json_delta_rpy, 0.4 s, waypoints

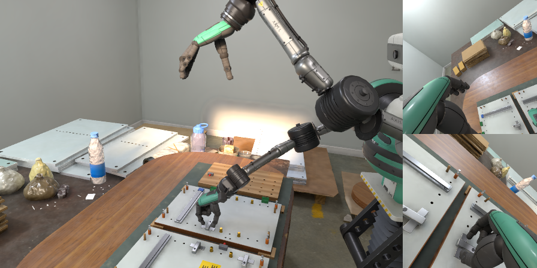R 595 33 230, -5 0 -100, 97 -24 -5, 12, tips 16 27 124, 15 65 125, 7 43 70, -10 40 61, -22 40 55. L 598 143 768, 0 0 -100, -100 0 0, 96, tips 15 12 123, 21 -106 124, 4 -106 125, -13 -107 122, -28 -104 102. Base. Camera 484 937 884, 15 -93 -33, -99 -16 2

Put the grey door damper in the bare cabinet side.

{"right": {"position": {"x": 0.0, "y": 0.2, "z": 9.1}, "grip": 0.22, "thumb": {"thumb_x": -0.6, "thumb_y": -6.3, "thumb_z": 0.2}, "index": {"index_x": -0.3, "index_y": 8.1, "index_z": 0.0}, "middle": {"middle_x": -0.7, "middle_y": 0.3, "middle_z": 4.2}, "ring": {"ring_x": 0.0, "ring_y": 1.0, "ring_z": 4.0}, "little": {"little_x": 1.1, "little_y": -0.8, "little_z": 4.0}}, "left": {"position": {"x": -0.3, "y": -0.1, "z": 0.0}}, "base": {"forward": -0.1, "left": -0.1, "turn_left": 0.0}}
